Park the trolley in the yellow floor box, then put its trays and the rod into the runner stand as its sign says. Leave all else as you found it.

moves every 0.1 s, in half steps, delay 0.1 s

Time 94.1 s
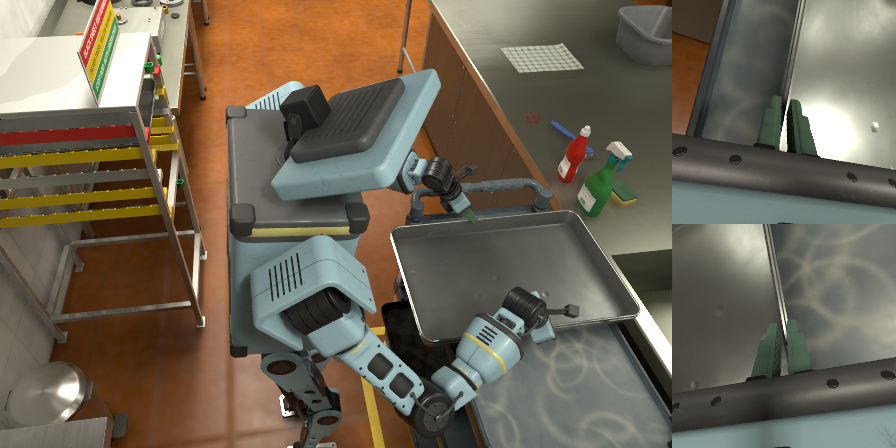C547 R639773419558578526516521403009e551751358 L608773511563577494516479403008e508753548

R494426499 L494424501
R480428495 L478426499e516478516
R465422491e511480479 L465422493e510478517
R449422487 L447422491e504482517
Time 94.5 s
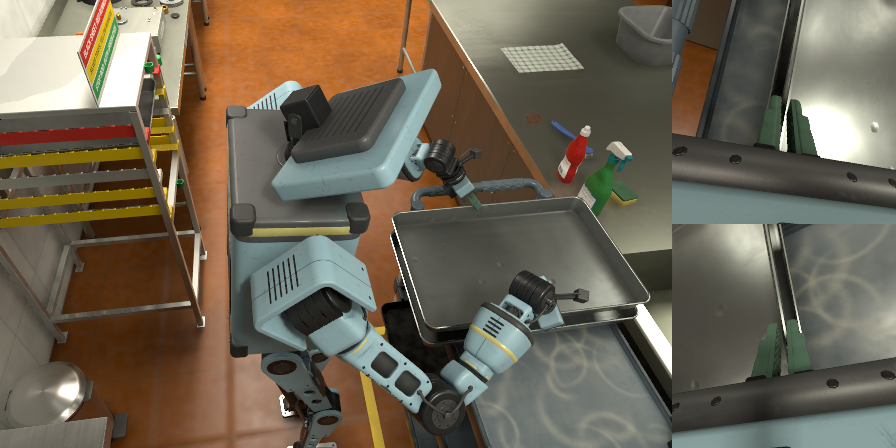C547 R638757419558577526516521403009e555746357 L607757511563577494516479404008e513749550

R439422486 L435422489e502484514
R433422485 L431422489e506484513
R438428484 L437428490e511482510
R461456489 L460456495e507488507
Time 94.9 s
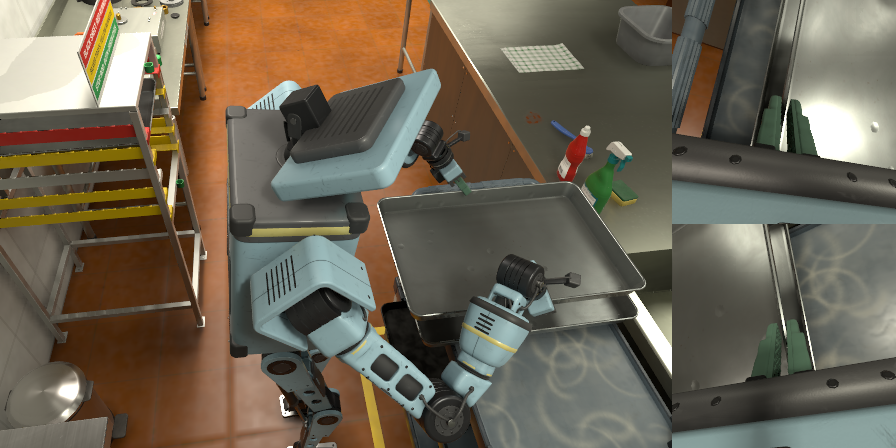C547 R625740417558577526516521403009e556743353 L594741508564577494516479404008e515745553

R487484494 L484484500
hold
hold
B500501499
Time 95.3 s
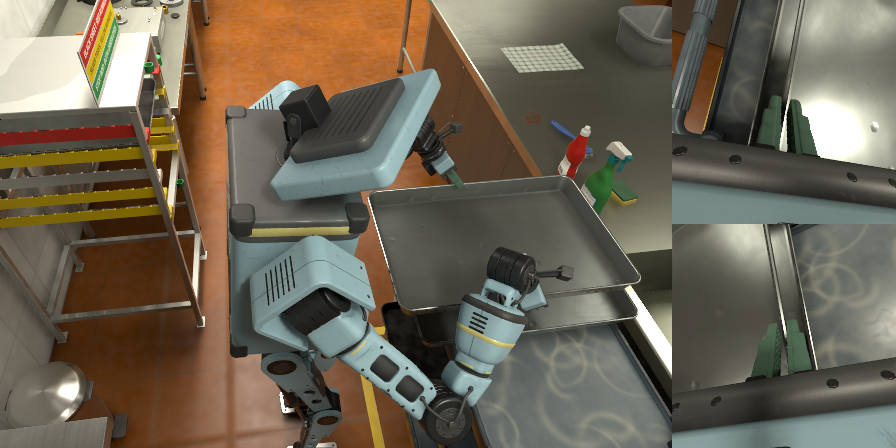C547 R620735416558577526516521404009e556741352 L589735507563577494516479404008e516744554

B500502491
B499504478
B499507462
B498509448
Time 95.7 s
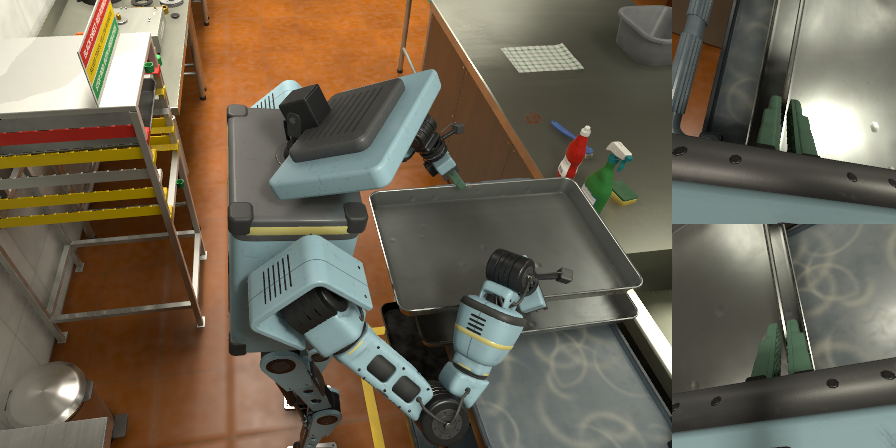C547 R619735413559577525513521403009e554741351 L591735505563577492513479403008e519744554

B498511438
B498512432
R501498496 B499513430
B499512431
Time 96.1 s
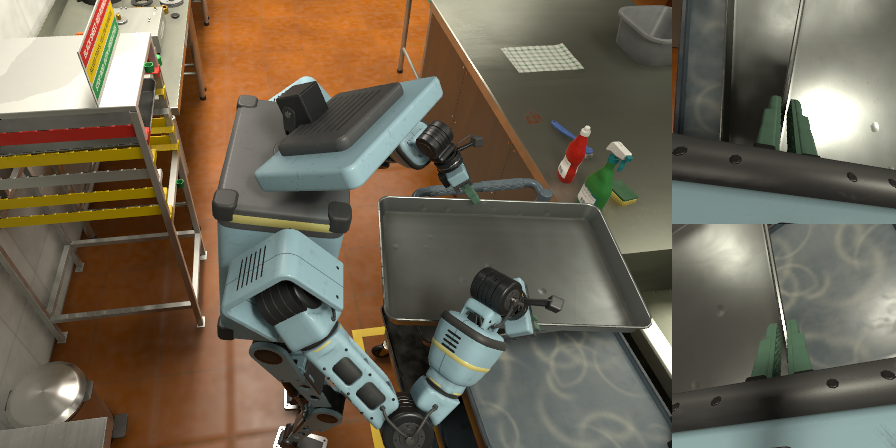C547 R611735394562577514496521402009e535741344 L599735490561577481496479402008e536744550

B498511437
L500498502 B498509447
B499507460
B500505475
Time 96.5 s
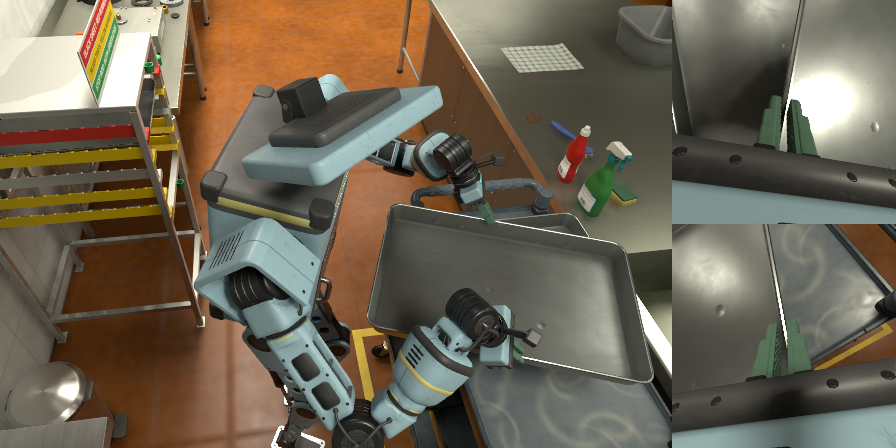C547 R598735375563577502477521405009e514741341 L604735472556577470478479405008e555744543

hold
B499501498
B497502497
B495505493
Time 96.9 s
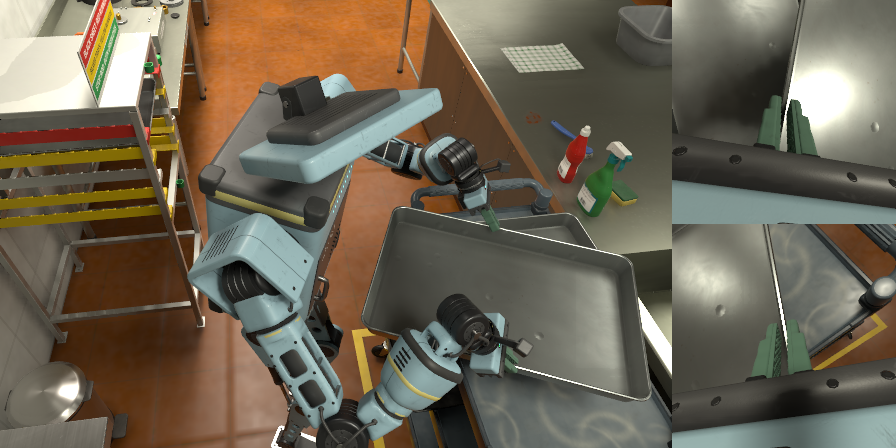C547 R595735372563577499473521406009e509741341 L606735468555577467473479406008e559743541

B493507490
B492509488
B490511485
B488513482
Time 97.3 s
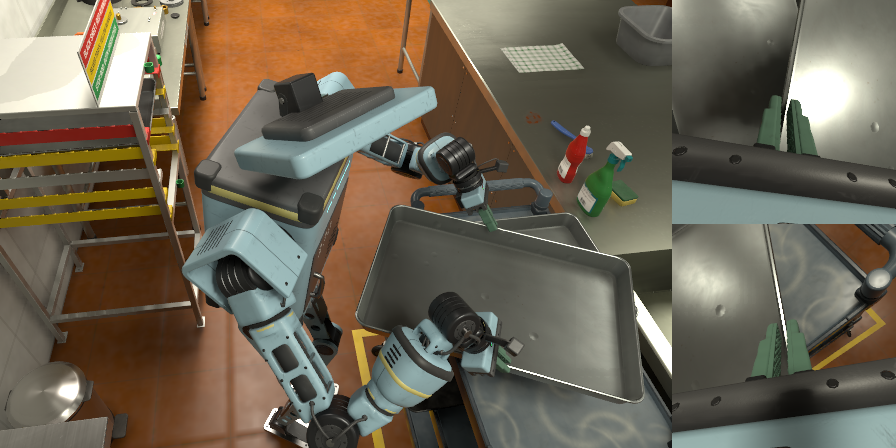C547 R590735372563577498471521407009e504741344 L604735467554577466471479407008e559744542

B487515480
B485516478
B483518475
B482520472
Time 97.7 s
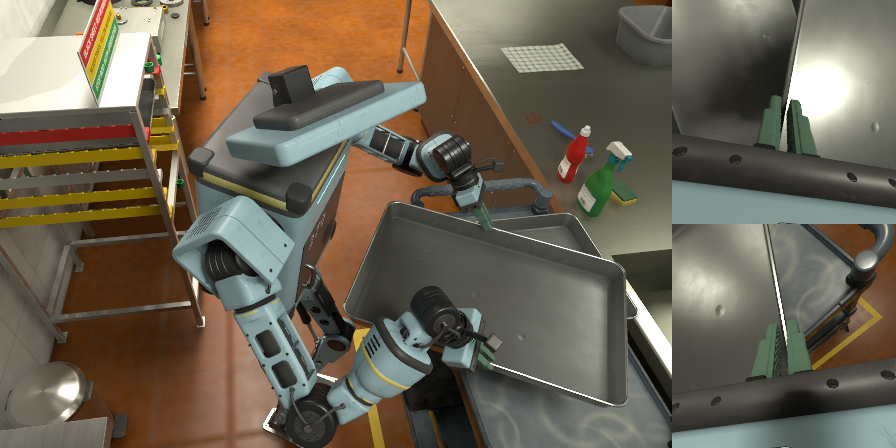C547 R582735373563577494465521409009e494741350 L601735468552577463465479409008e561743545

B481522470
B479524467
B478526465
B476528463
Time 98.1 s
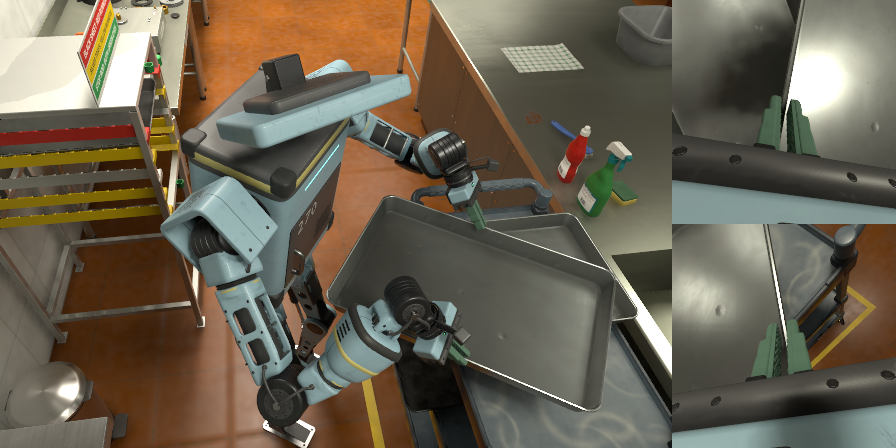C547 R569735376562577488457521412009e479741361 L596735468548577458457479412008e563744549

B475529462
B473530459
B473531457
B472533455
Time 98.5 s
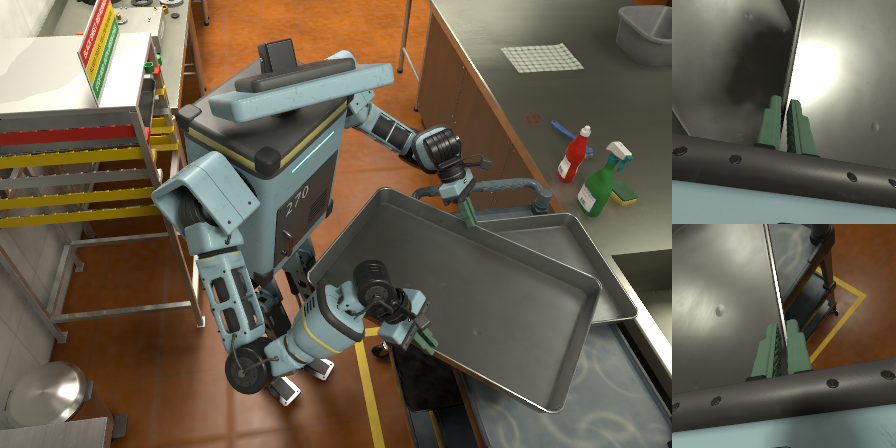C547 R552735381561577481447521418009e462741377 L590735470543577453447479418008e567744554

B471534454
B469536452
B468537451
B468537450
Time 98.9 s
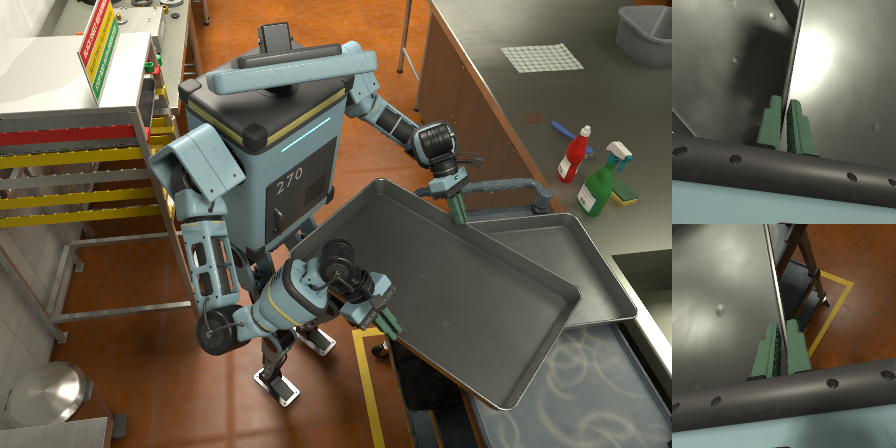C547 R534735390557577473436521426009e443741398 L584735472536577447436479426008e573744559

B467538449
B467539447
B466541445
B465541445
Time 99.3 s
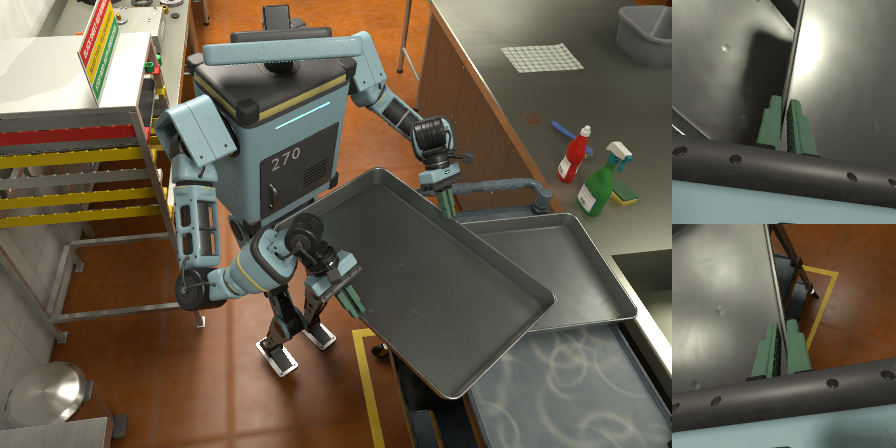C547 R514735403552577464425521437009e426741425 L577735476528577443426479437008e579744564

B464542445
B464542444
B464542443
B465542443
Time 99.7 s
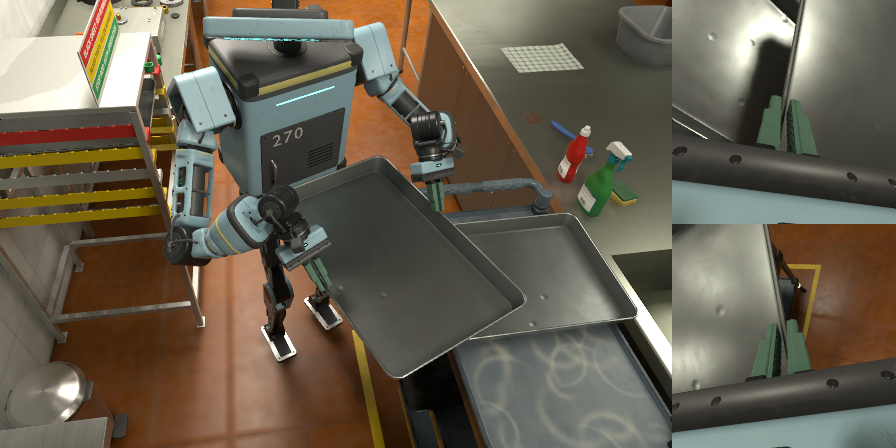C547 R496735420546577456416521450009e413741457 L570735482517577439416479450008e587744568

B465543444
B464543443
B463543443
B464542443
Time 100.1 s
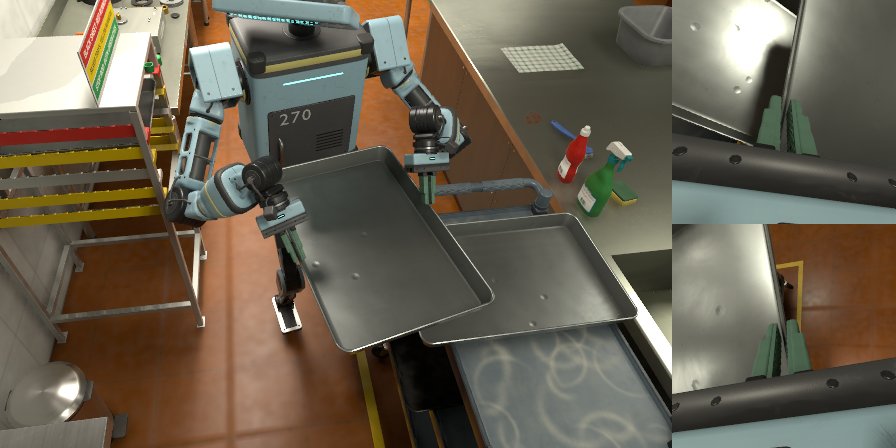C547 R481735440537577449409521466009e406741491 L564735489507577437409479465008e596744570

B464543443
B465542444
B465542444
B465541445
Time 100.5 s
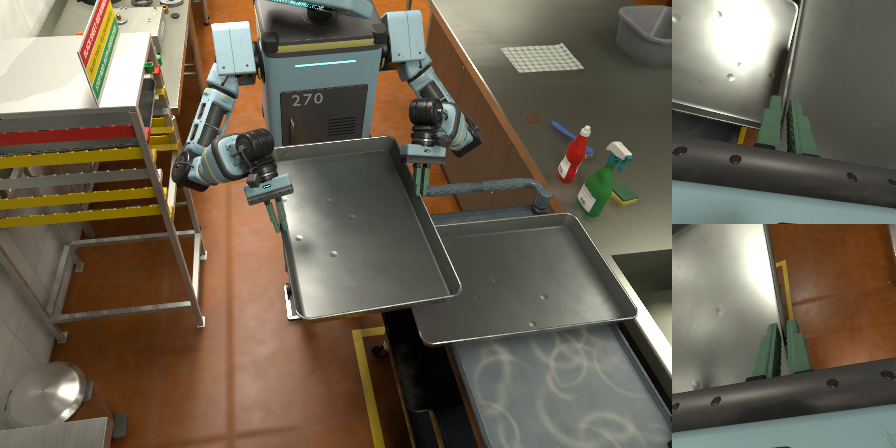C547 R469735463528577443404521482009e404741526 L560735497496577436404479482008e605744571

B465541445
B466539447
B467539447
B468538449
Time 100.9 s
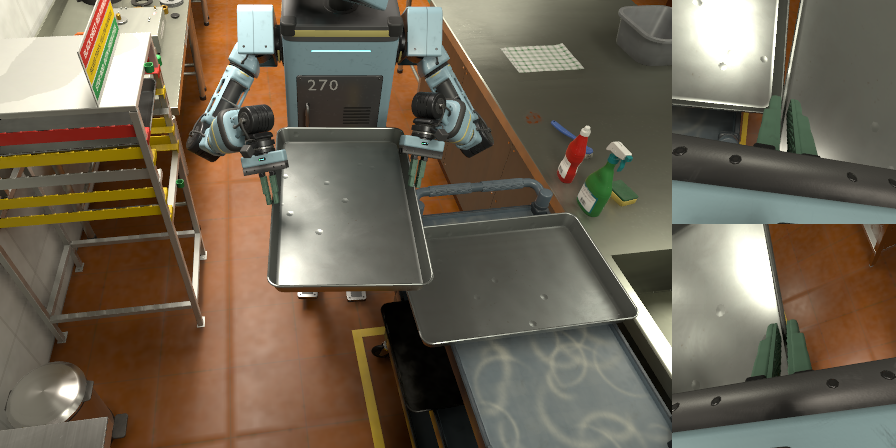C547 R462735487518577439402521498009e408741559 L557735505485577438402479498008e614744571

B468538450
B469536452
B470535453
B471533455
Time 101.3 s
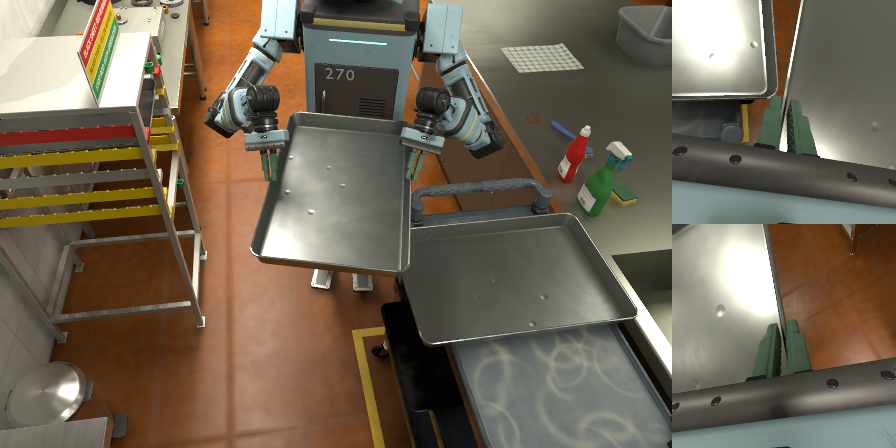C547 R459735509509577437403521513009e416741589 L555735512476577441403479513008e621744569

B472532457
B473531458
B474529460
B476528462
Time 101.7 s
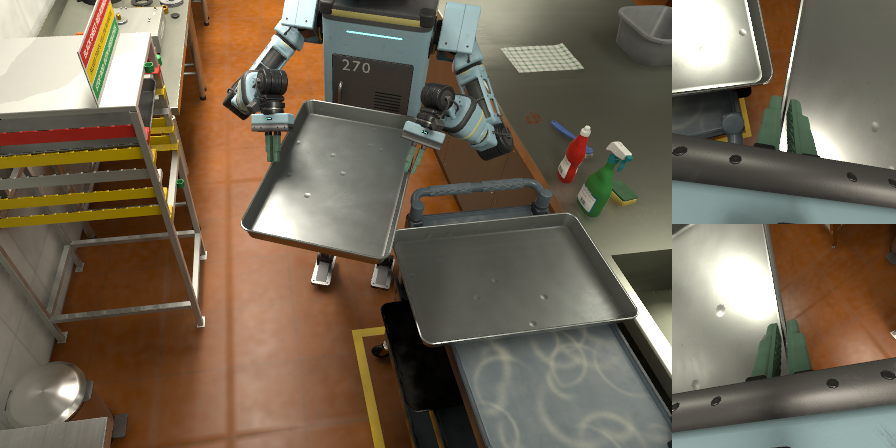C547 R459735529500577436406521526009e427741614 L555735519468577445405479525008e628744567

B477527464
B479524467
B480522469
B481521471
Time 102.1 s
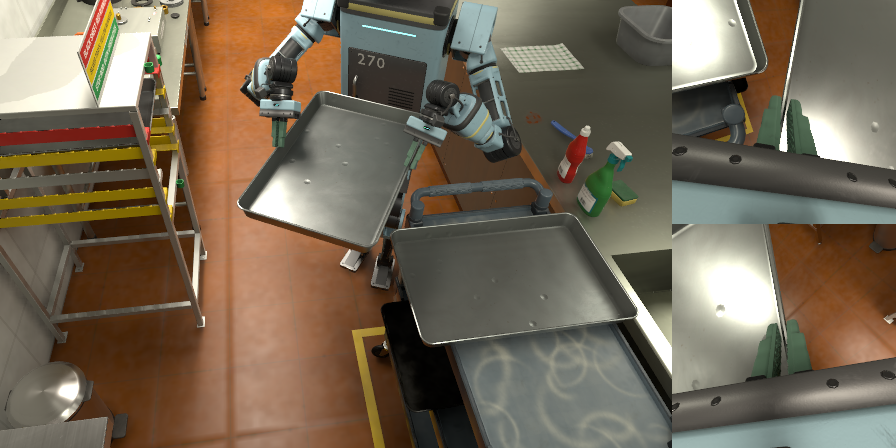C547 R461735545493577437409521536009e438741632 L556735525462577448409479535008e633744564

B482520474
B484518476
B486515478
B488513481
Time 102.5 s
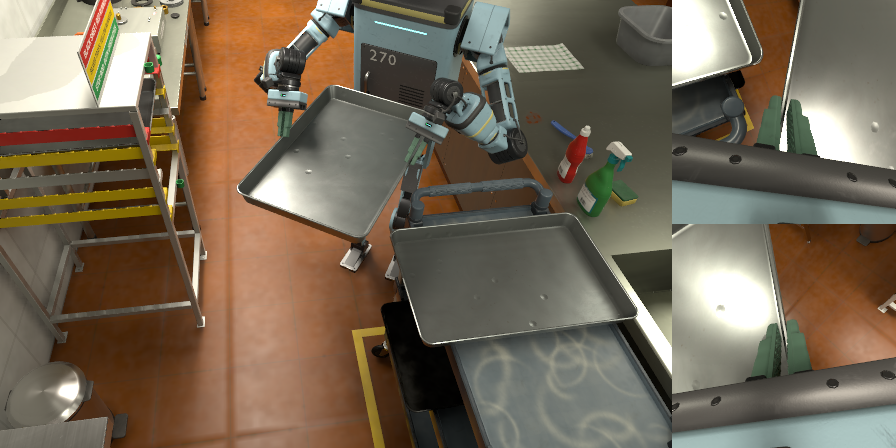C547 R464735557488577438412521543009e448741646 L556735529458577452412479543008e637744562

B489512484
B491510487
B493508489
B495506492
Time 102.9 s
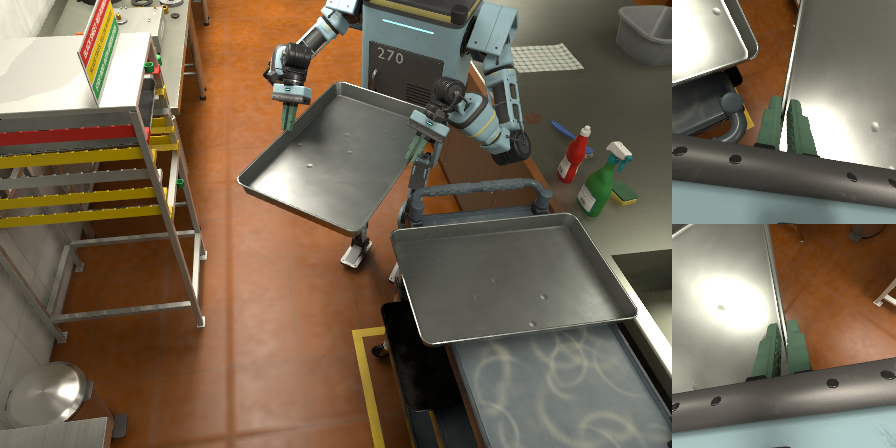C547 R466735564485577438415521547009e455741654 L557735532456577454414479547008e639744560

B496504495
B498502497
B499501496
B499501489
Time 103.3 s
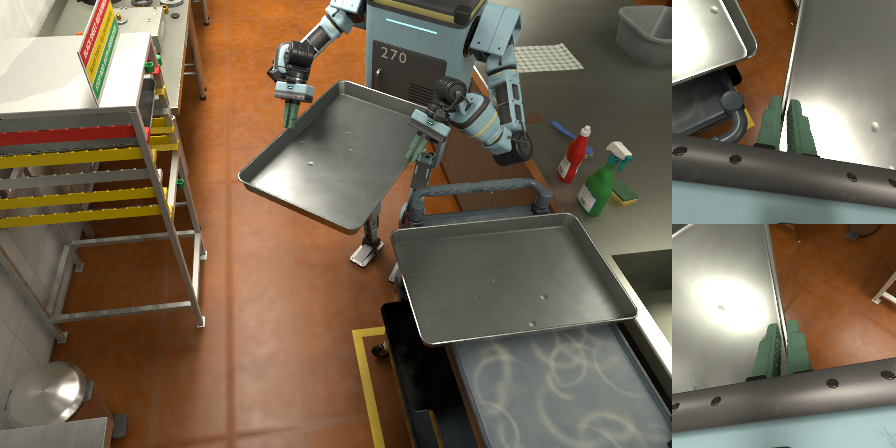C547 R467735566484577439415521549009e458741656 L557735533455577455415479549008e640744560

B499503478
B498505466
B497506455
B496508446
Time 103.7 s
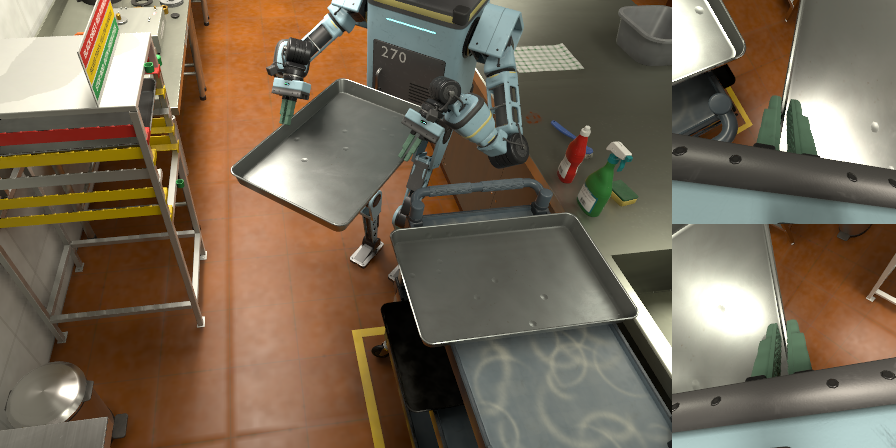C547 R462735573480577440419521554009e459741663 L551735534452577457418479554008e635744556

B495509438
B495509432
B495510426
B495511423
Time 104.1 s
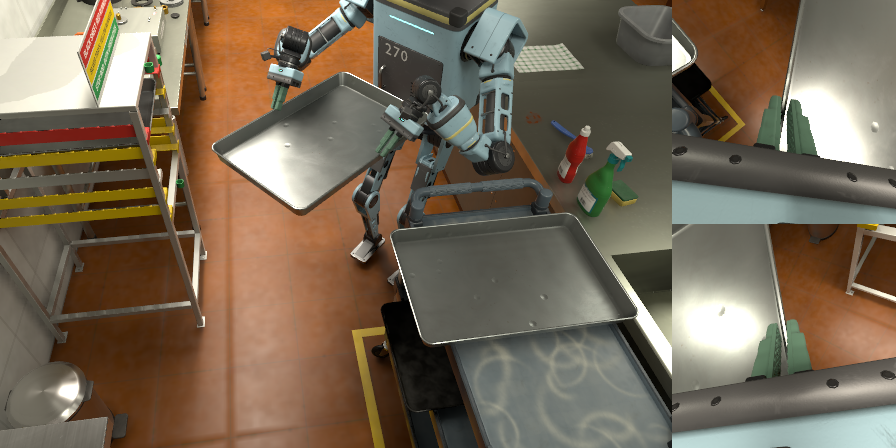C547 R454735594470577444430521568009e467741684 L533735539445577467429479568008e620744546

B495511422
B495511422
B495511424
B495511427
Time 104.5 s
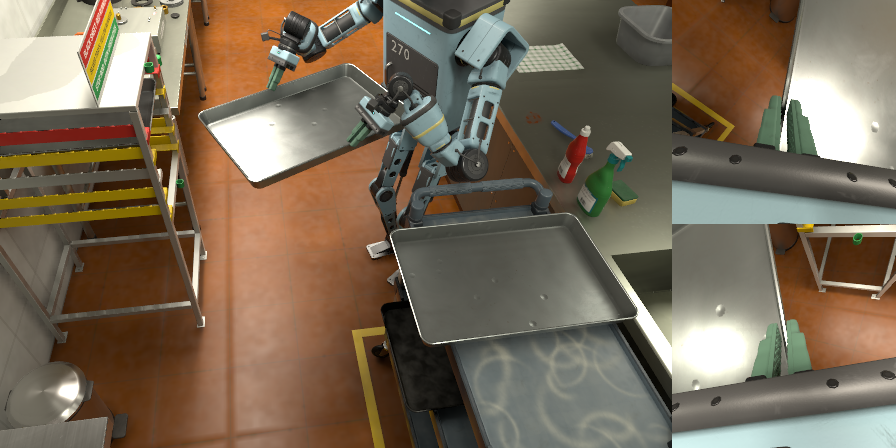C547 R448735623457577453448521582009e481741707 L512735551439577480447479582008e598744537

B495510432
B495509439
B496507447
B497506456
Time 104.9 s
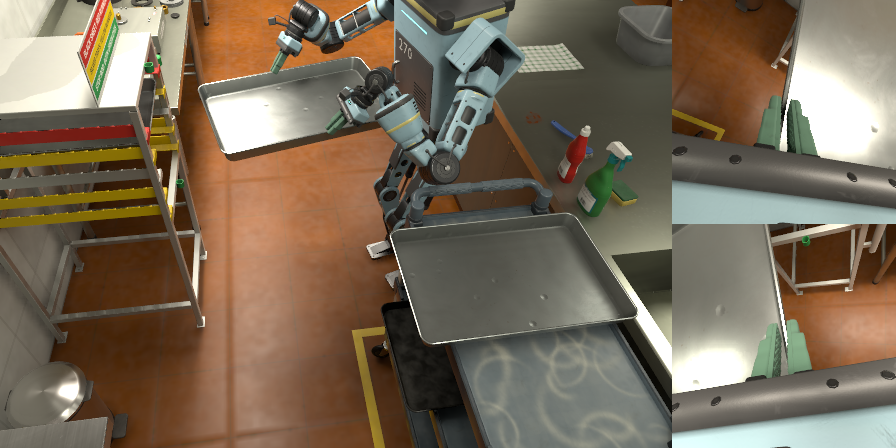C547 R449735649449577463466521591009e499741724 L497735565437577493465479591008e578744534

B498505465
B498503476
B499501489
B504501491
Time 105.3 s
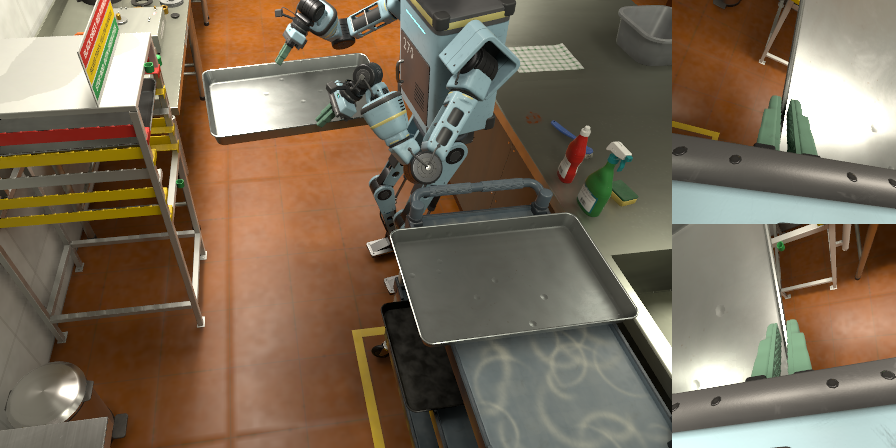C547 R451735662445577469476521595009e509741732 L490735574436577500476479595008e567744534

B514502480
B525504464
B530505455
B527505459
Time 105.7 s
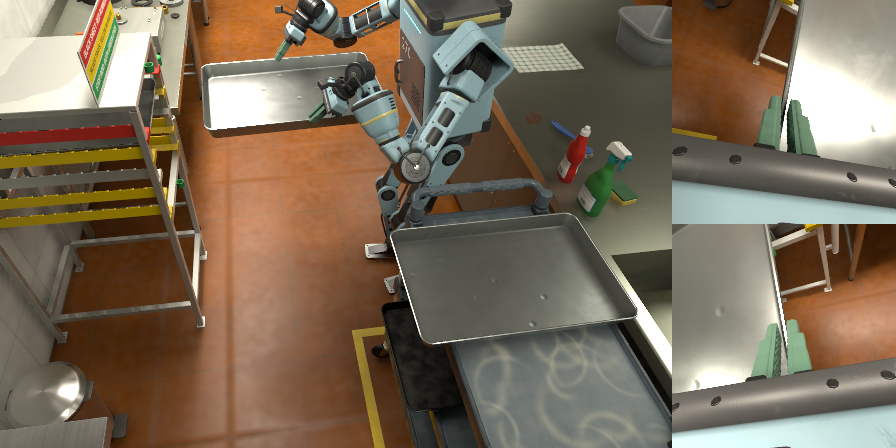C547 R448734669443577472482521596009e510741734 L482735578436577504481479596008e556744533

B517503475
hold
hold
hold
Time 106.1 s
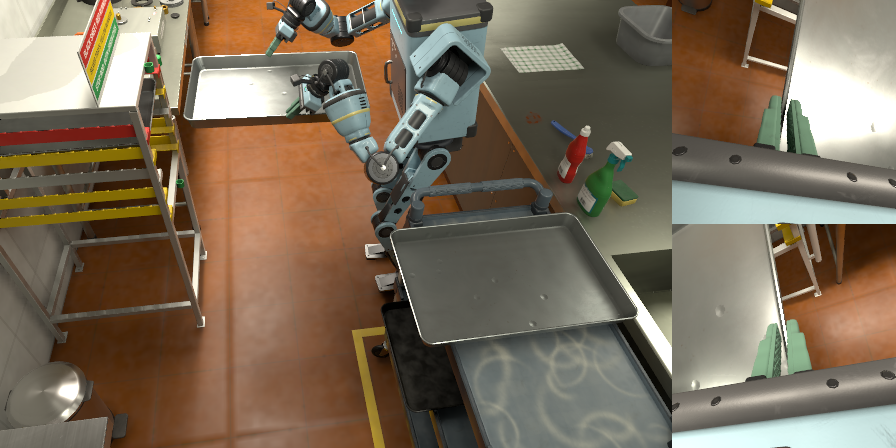C547 R441735677441577477490521597009e509741737 L467736584437577510489479597008e538744533

hold
hold
hold
hold
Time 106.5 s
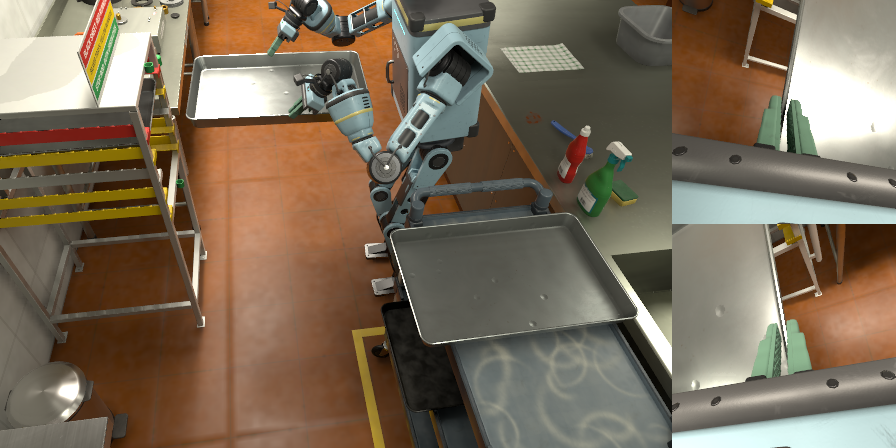C547 R442735677441577477489521597009e510741737 L468735584437577509489479597008e539744533

hold
hold
hold
B504500501
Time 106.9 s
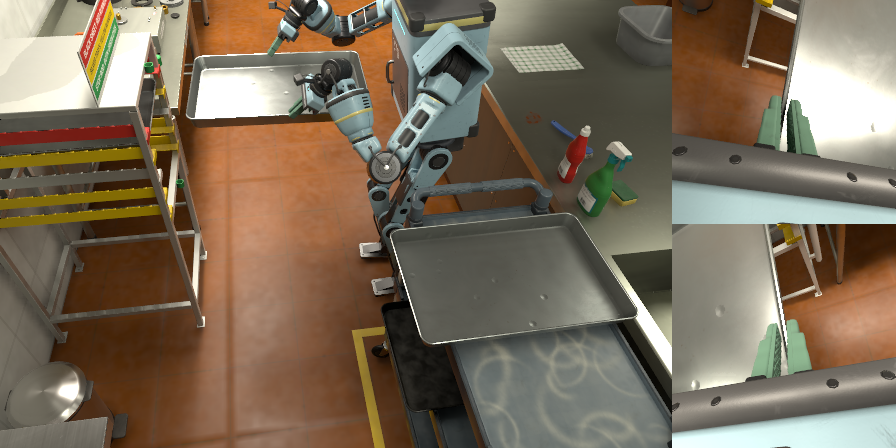C547 R442735677441577477489521597009e510741737 L469735584437577509489479597008e539744533

B516499503
B533498505
B545497506
B550497507
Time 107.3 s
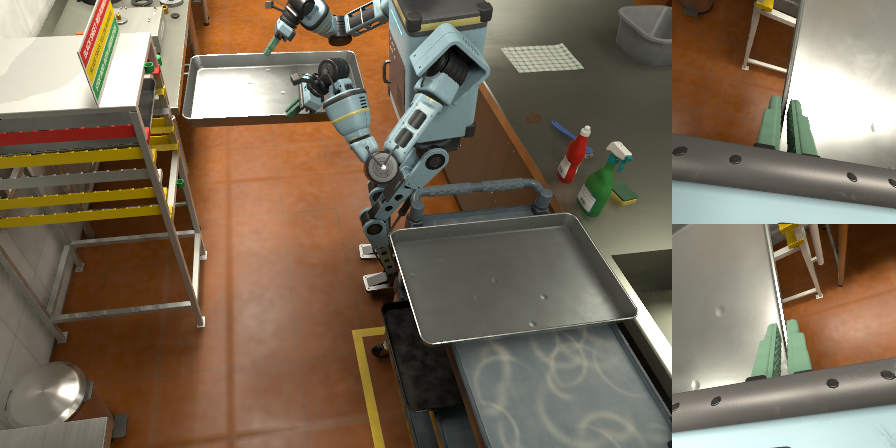C547 R437734675441577476488521597009e502741736 L464734583436576509488479597008e534744532

B545498507
B533498505
B515499502
hold
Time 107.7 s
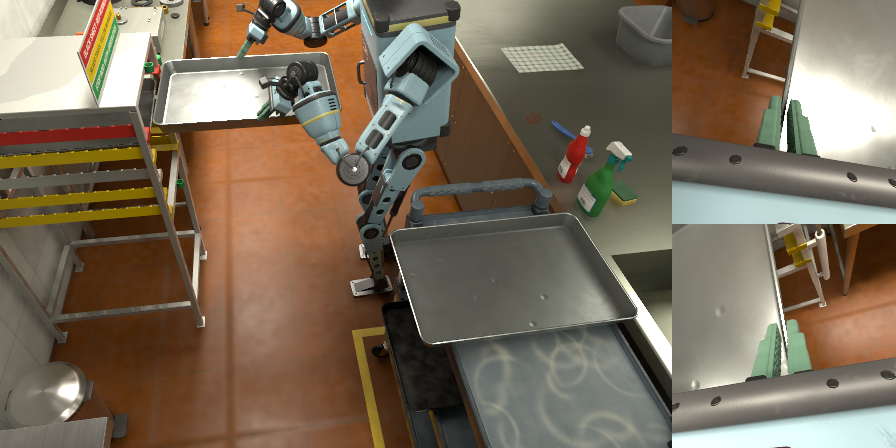C547 R414735671442578475487521597009e481741733 L443736579437577508486479597008e517744530

hold
hold
hold
hold
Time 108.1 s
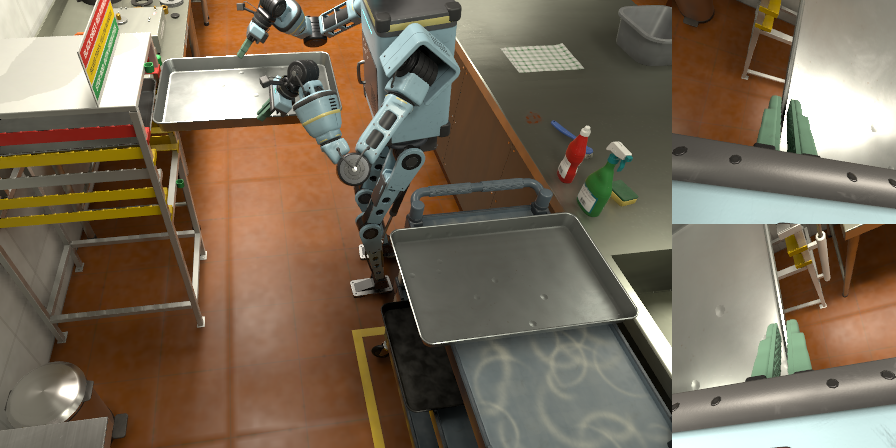C547 R416734671441577475487521597009e481741733 L445735579436577508486479597008e516744530

hold
hold
R504532499 L504532501
R503570496 L504570499
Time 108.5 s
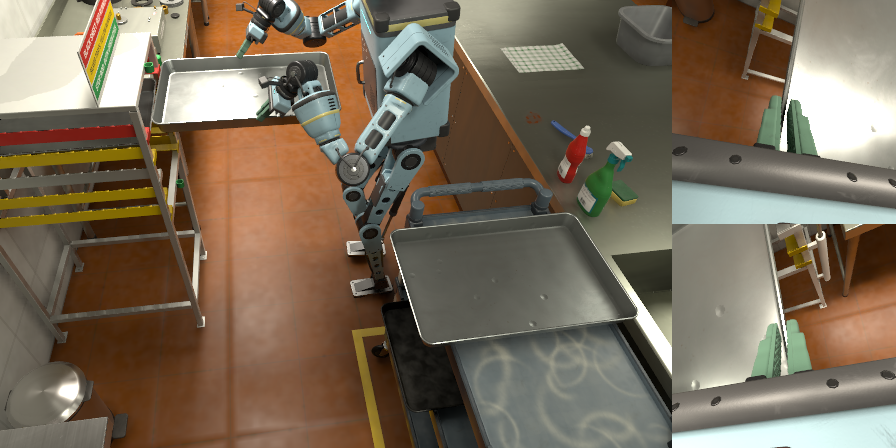C547 R415735671442577475487521597009e481741733 L444735579437577508486479597008e516744530

R503588494498498500500 L506588499
R503582494498498502500 L506582499500498502500
R504582497 L506584501
R504578497 L506578501500500502500
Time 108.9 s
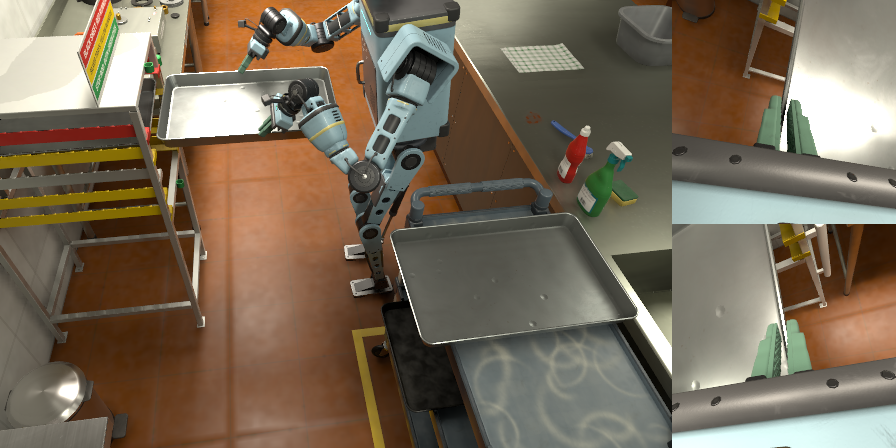C547 R415752670441577475486521597009e489749736 L445752578436577507486479597008e527750529

R503548496 L504548499
R503514496 L504514501
hold
L502498502
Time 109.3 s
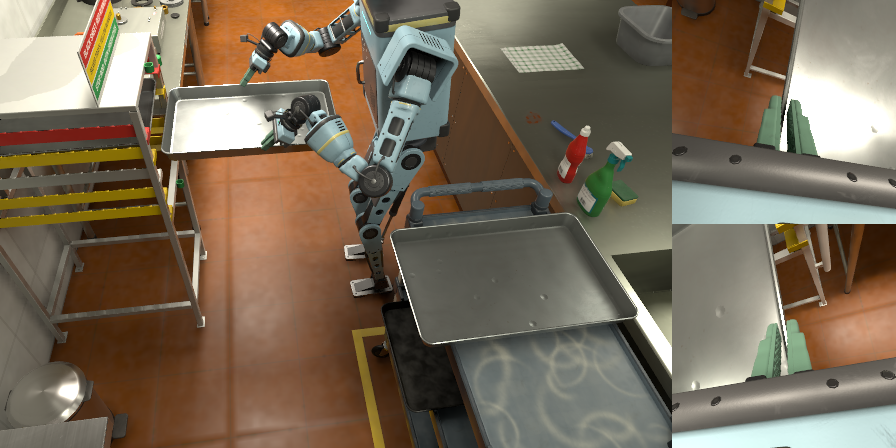C547 R415763670441577475486521597009e494752737 L445763578435576506486479597008e534753529

R502500498 L502500502
R504514499e502514500 L502512502500500498500e499514504
R504534499498500498500e503536496 L504532503e501536508
R506552499501498496500e501560492 L506550503501500496500e500558512
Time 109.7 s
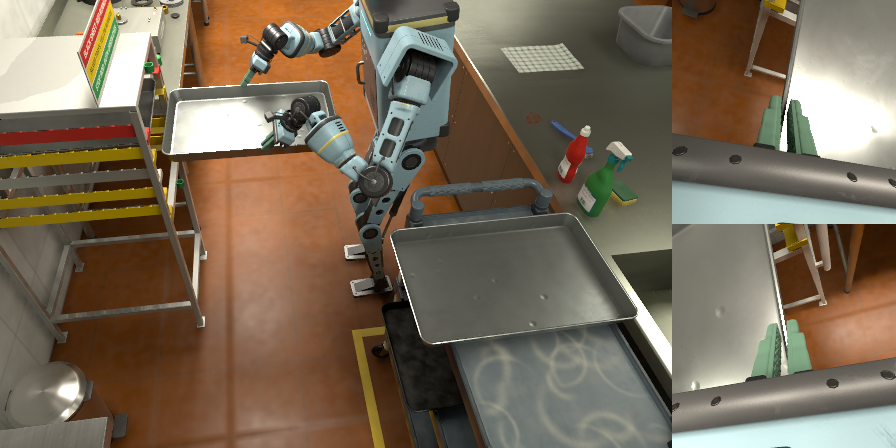C547 R416765670441577475486521597009e494753737 L446765578436577506485480597008e534754530

R504552499e499568490 L504552503e500568514
R500546498e499568492 L500548502e500568514
R500540500498500502500e499562494 L500542502e498564512
R500532500e495558493 L498534502e493560509
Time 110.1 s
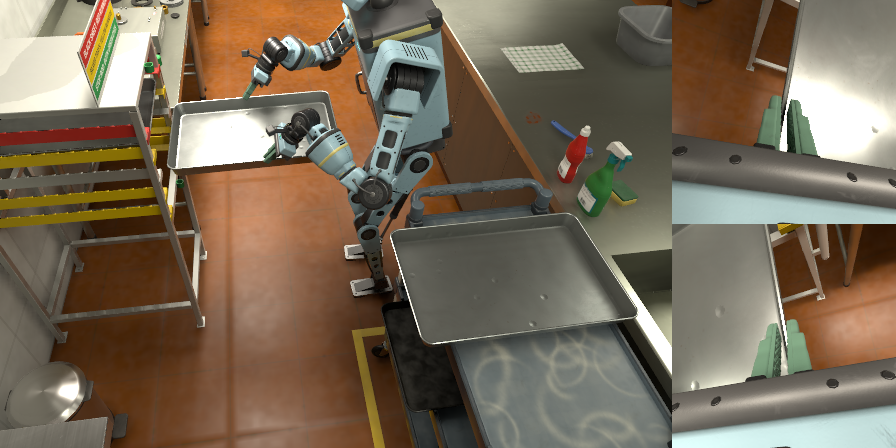C547 R416779670443578475486521597009e495767735 L446778578438578506485480597008e535768532

R498524498e491554493 L498526500e491556509
R500526498e493554493 L498528500e493556509
R500528500497500504500e495554493 L500530500e495554509
R500528500e497554494 L500528500499500504500e493554509
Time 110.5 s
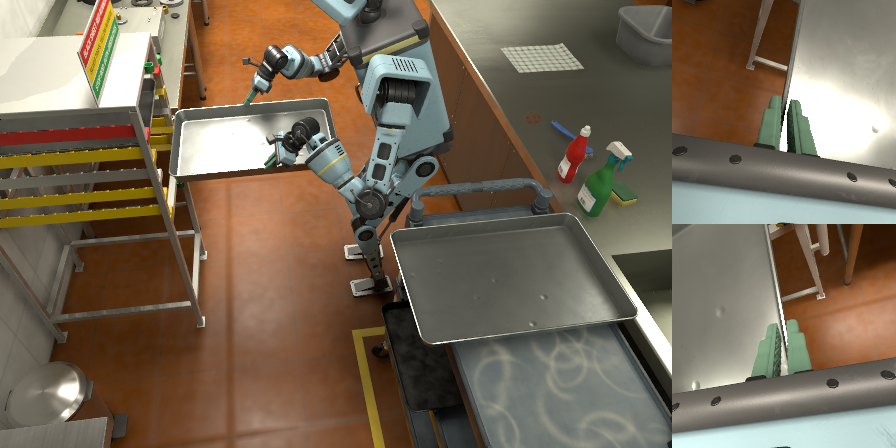C547 R416786670443578475486521597009e494779733 L446786578437578507485480597008e534781534

R498528500e493554491 L498530502e494556511
R498526500500500502500e493552489 L498528500e492556515
R498518500500500502500e490550487 L498520500500500502500e486552514
R498502500499500504500e494532487 L498504500e490536515
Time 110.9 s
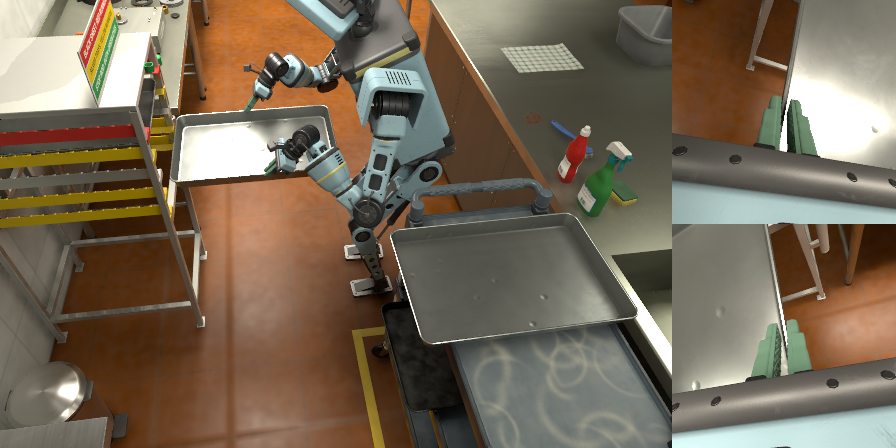C547 R416793670442577474486521597009e493791731 L446793578436577506485480597008e533793537

Re499514494 L500496500500500502500e497516510
R500494500
hold
hold
